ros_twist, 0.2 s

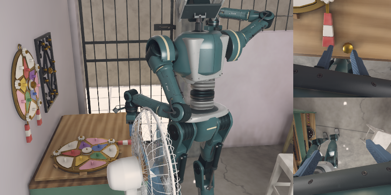R 285 -304 455, 0 0 -100, 0 -100 0, 110. L 117 343 65, 0 1 -100, 87 -50 -1, 42. Base. Camera -1118 867 753, 84 -42 -34, -45 -89 -1

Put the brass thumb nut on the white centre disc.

right_twist: {linear: {x: 0.000, y: 0.000, z: 0.000}, angular: {x: 0.00, y: 0.00, z: 0.00}}
right_gripper: {position: 0.110}
left_twist: {linear: {x: 0.052, y: -0.042, z: -0.020}, angular: {x: -0.03, y: -0.01, z: -0.06}}
left_gripper: {position: 0.042}
cmd_vel: {linear: {x: 0.000, y: 0.000}, angular: {z: 0.00}}
